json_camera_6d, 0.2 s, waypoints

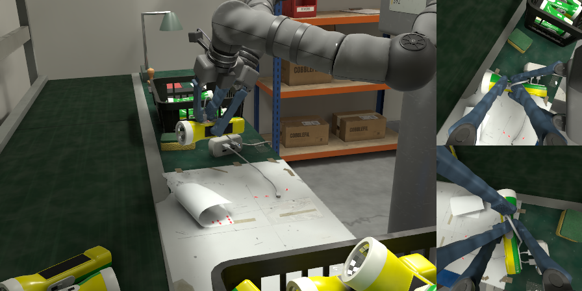R -13 -44 1098, -44 90 2, -54 -28 79, 27. L -34 -74 1076, -25 68 69, 84 -19 50, 10. Camera 456, -3 -94 -35
{"right": {"position": [-0.013, -0.044, 1.098], "rotation": [-0.718, -0.334, -0.611, -0.543, -0.281, 0.792], "gripper": 0.027}, "left": {"position": [-0.034, -0.074, 1.076], "rotation": [-0.472, -0.709, 0.524, 0.845, -0.193, 0.499], "gripper": 0.010}}

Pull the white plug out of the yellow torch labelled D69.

{"right": {"position": [-0.014, -0.042, 1.099], "rotation": [-0.722, -0.331, -0.608, -0.539, -0.282, 0.794], "gripper": 0.000}, "left": {"position": [-0.033, -0.087, 1.073], "rotation": [-0.472, -0.710, 0.523, 0.845, -0.197, 0.497], "gripper": 0.000}}
